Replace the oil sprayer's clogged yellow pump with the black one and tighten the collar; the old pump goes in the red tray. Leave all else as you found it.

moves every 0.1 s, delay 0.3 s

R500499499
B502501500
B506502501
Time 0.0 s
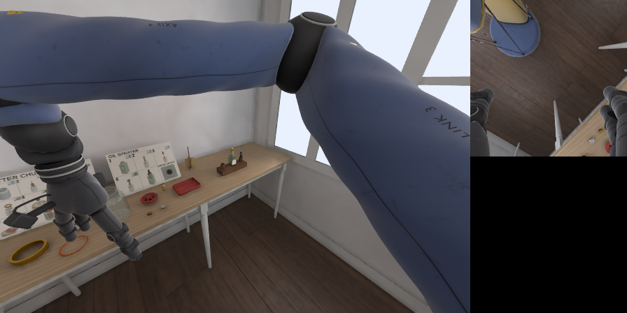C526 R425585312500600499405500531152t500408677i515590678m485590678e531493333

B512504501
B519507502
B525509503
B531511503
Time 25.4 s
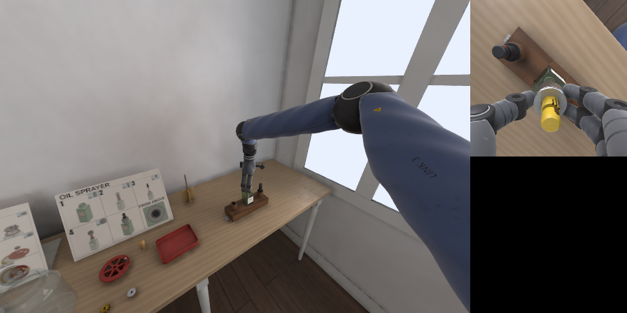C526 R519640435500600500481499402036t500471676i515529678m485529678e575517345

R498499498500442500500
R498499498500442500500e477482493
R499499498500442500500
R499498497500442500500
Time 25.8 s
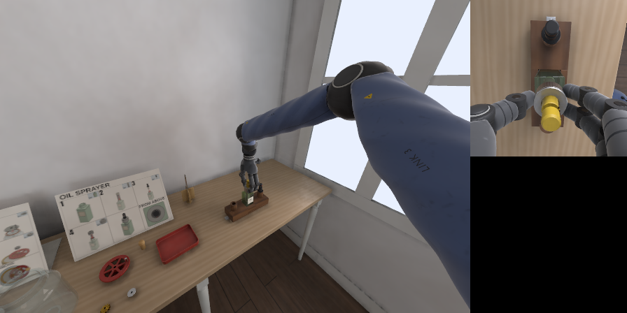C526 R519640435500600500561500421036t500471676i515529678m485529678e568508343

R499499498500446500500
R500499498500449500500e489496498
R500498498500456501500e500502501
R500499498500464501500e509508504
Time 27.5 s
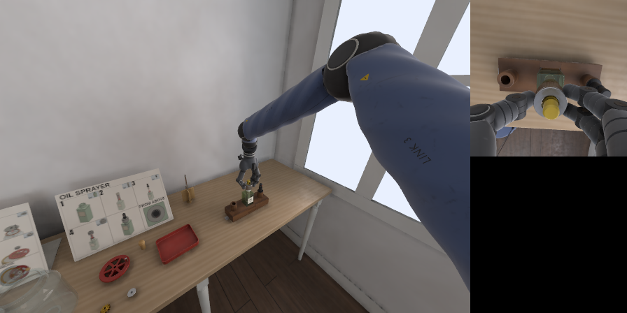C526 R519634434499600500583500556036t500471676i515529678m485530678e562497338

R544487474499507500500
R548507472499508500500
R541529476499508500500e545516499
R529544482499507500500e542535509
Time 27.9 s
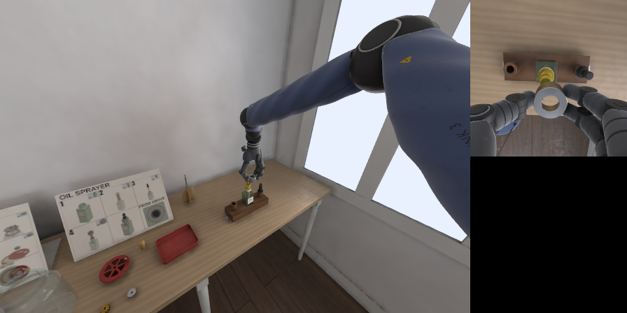C526 R525620430500600501585500553036t500471676i515529678m485530678e574491334

R514555490500506499500
R504559496500505499500
R498560498500505500500
R498558498500505500500
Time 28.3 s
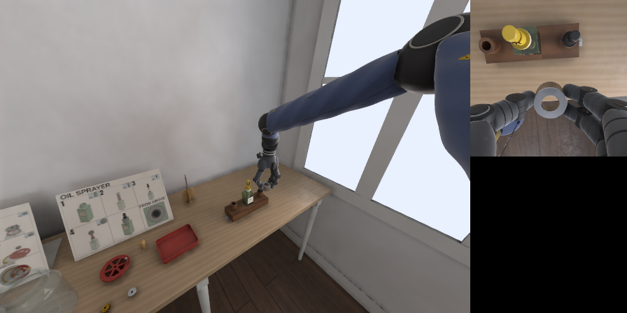C526 R542630421499600500590501543036t500471676i515529678m485530678e593495332

R499553498500504500500e508551517
R499544499501503500500e509548514
R500532500501503500500
R499522499
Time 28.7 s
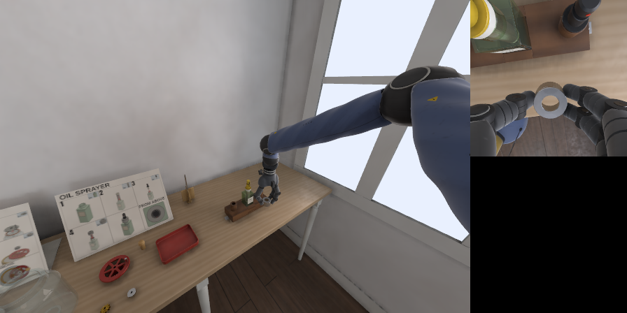C526 R544655420500600499593501536036t500471676i515529678m485530678e596512339

R498514498e501518505
R498511499t500509498i500493498m500493498e503519504
R499506500t500503499i500498499m500498499e501513503
Rt500499500i500501500m500501500e500508502
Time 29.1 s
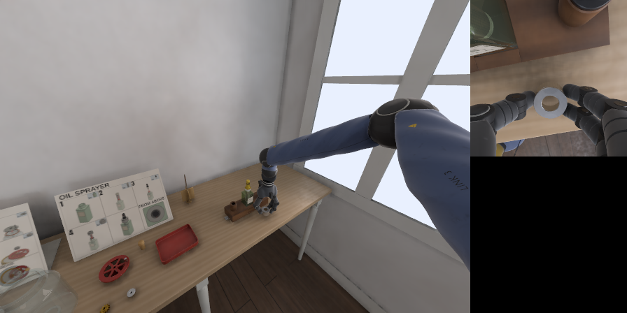C526 R543672420500600499595501532036t500471676i515529678m485530678e599528343

Rt500498500i500502500m500502500
Rt500497500i500503500m500503500
Rt500496500i500504500m500504500
Rt500493500i500506500m500506500
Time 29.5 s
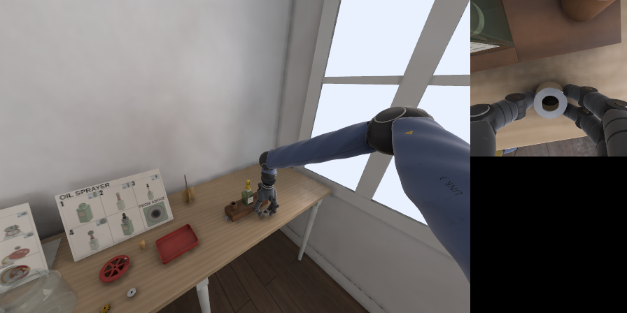C526 R543674420500600500595501532038t500470676i515530678m485530678e600530344

Rt500495500m500504500
hold
Rt500499500i500501500
hold
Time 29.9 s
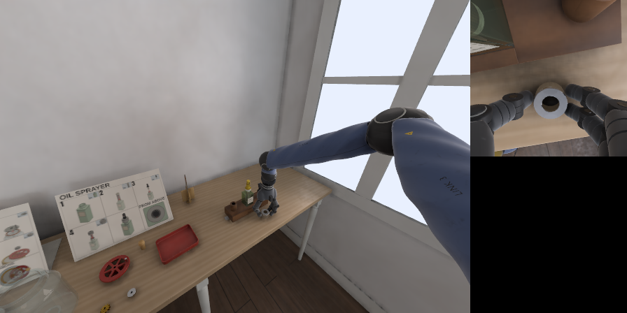C526 R543675420500600500595500532047t500465677i515534678m485534678e600531344

R499499499
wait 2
R499491499
R499482499
R499468500500501500500
R499457499500503499500
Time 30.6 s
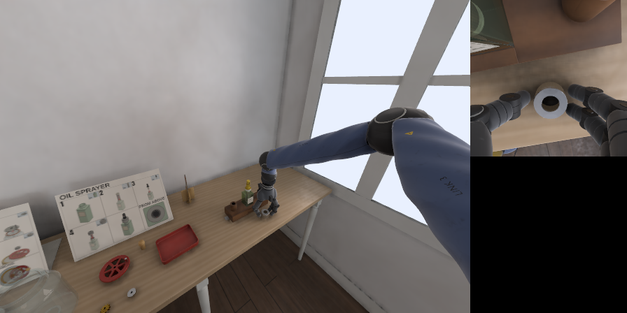C526 R543674420500600500595500532052t500462677i515537678m485537678e600531344

R499446499500507499500
R498441499500511500500
R499438500500513500500
R499439500499513500500
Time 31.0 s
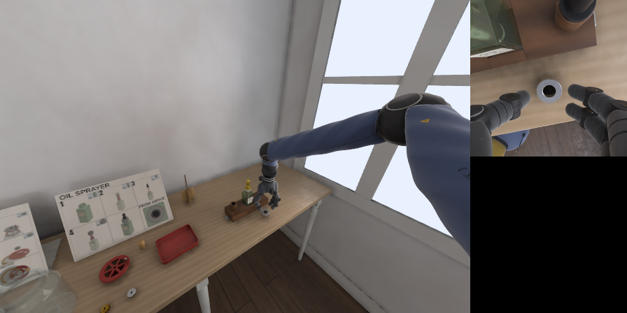C526 R543660420500600500596500529052t500462677i515537678m485537678e601523341

R494440502499515500500
R487443506499518500500t500504500i500496500m500496500
R473454515499523500500t500505500i500495500m500495500
R460469523499527499500t500505500i500495500m500495500
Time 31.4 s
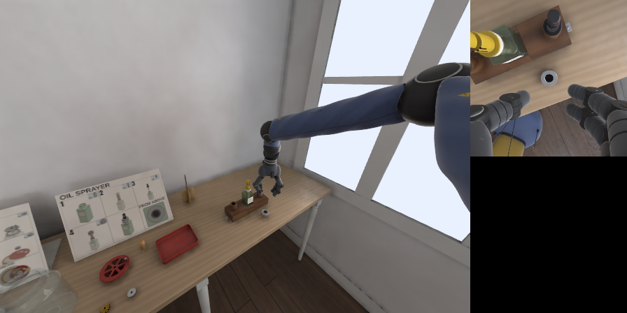C526 R543634420500600501599500511052t500462677i515537678m485537678e603509336

R452485528499529499500t500504500i500495500m500495500
R452498528500527500500i500498500m500498500
R464515520501519500500t500503500i500497500m500497500
R479528510501511499500t500503499i500497499
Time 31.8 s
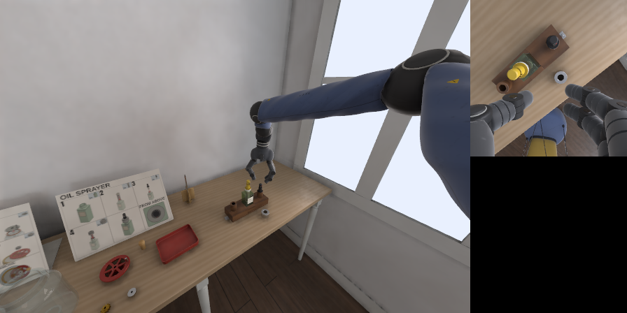C526 R531617428500600500597500476043t500467677i515532678m485532678e593504337

R491532503501505500500t500508498i500494499m500494499
R497530500501502500500t500502500i500499500m500499500
R499525499t500505499i500497499m500496499
R499517499t500496502i500502501m500502501
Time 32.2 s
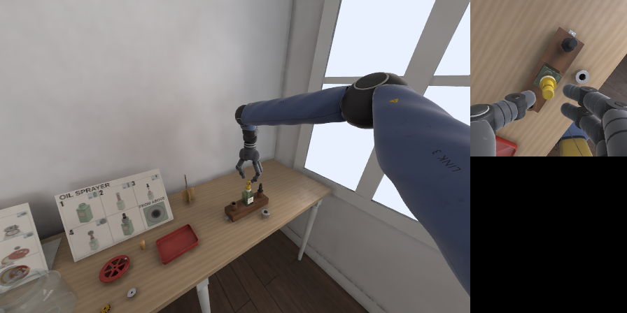C526 R519625435500600499588499452036t500470676i515529678m485529678e578513343

R499509499t500497501
hold
Rm500501500
hold
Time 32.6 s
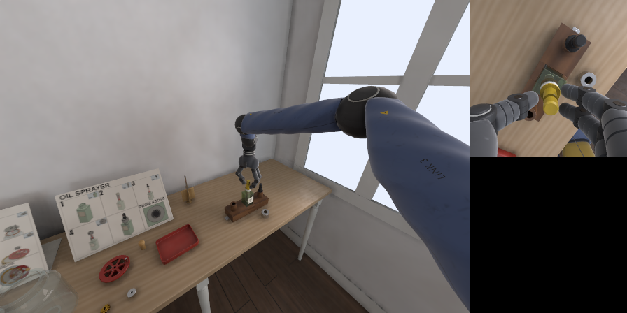C526 R519634435500600500588500452032t500473676i515527678m485527678e578520346

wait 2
Rt500502500i500498500m500498500
R500499498t500505499i500496499m500496499
Rt500505500i500495500m500495500
Rt500505500i500495500m500495500
Rt500504500i500496500m500496500
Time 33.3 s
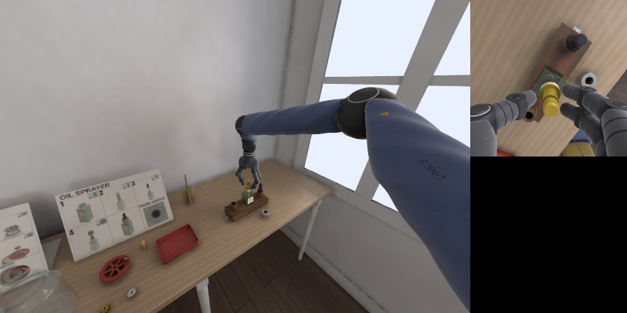C526 R519635435500600500588500452033t500472677i515527678m485527678e579520346

Rt500505500i500495500m500495500
Rt500505500i500495500m500495500
Rt500504500i500495500m500495500
Rt500505500i500495500m500495500
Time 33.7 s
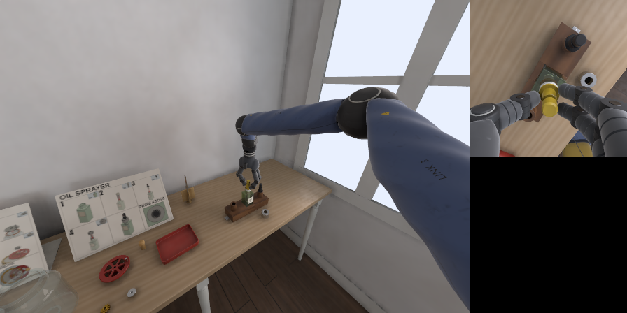C526 R519635435500600500588500452021t500478676i515522678m485522678e579520346

Rt500505500i500495500m500495500
Rt500499500i500499500m500495500
Rt500502499i500498499m500499499
Rt500506497i500496498m500497498
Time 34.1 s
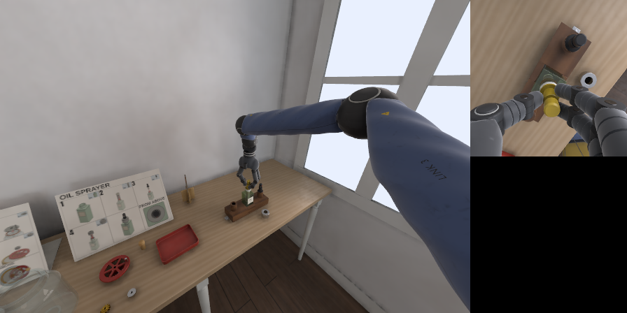C526 R519635435500600500588500452013t500482677i515517678m485517678e579520346

Rt500512496i500493498m500495498
Rt500510497i500494498
R499498499t500508497
R499492499i500493497
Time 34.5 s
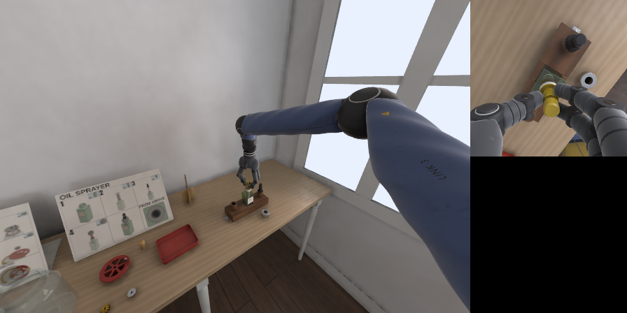C526 R519635435500600500588500452011t500482676i515516678m485516678e579520346

R499485499m500494497
R499478499t500508497i500492497
R499472499e492486496
R499461499m500494498e490480494
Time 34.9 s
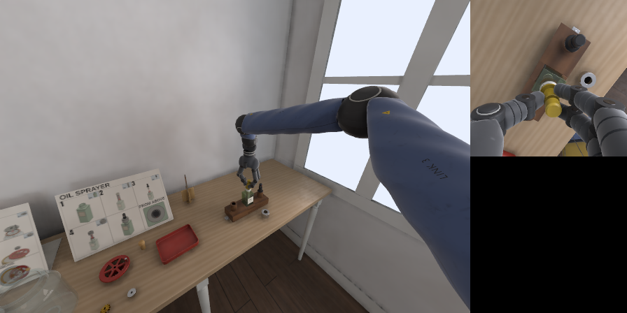C526 R519633435500600500588500452010t500483676i515516678m485515678e579520346

R497453498499500500500e485472491
R491450494498501501500t500509496e480467489
R482455489496503502500t500510496i500492497m500493498e476472490
R468472480493505504500e475482494
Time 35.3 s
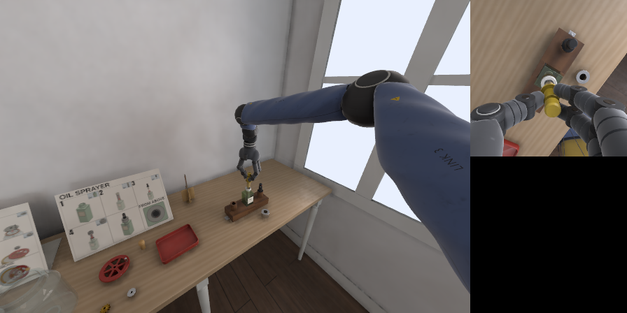C526 R519619434500600500588500452010t500483676i515516678m485515677e578512343

R456491472490507505500t500510496i500491497m500492497e478498501
R450504467489508506500e485511507
R450507468489508507500e490511505
R451507467489508508500e494513506
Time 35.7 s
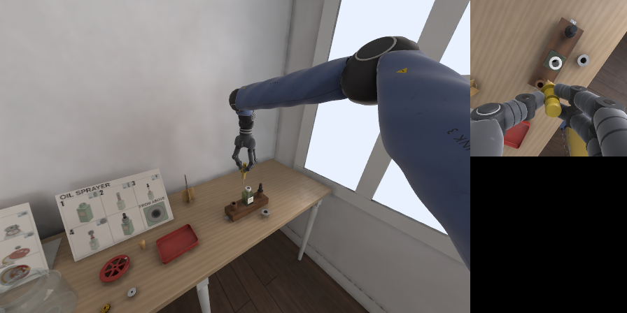C526 R510604429495600493585500447009t500484676i515516678m485515678e571499339

R449505465489508509500e501520509
R450505466490508509500
R450506466490508509500
R449507465490508510500
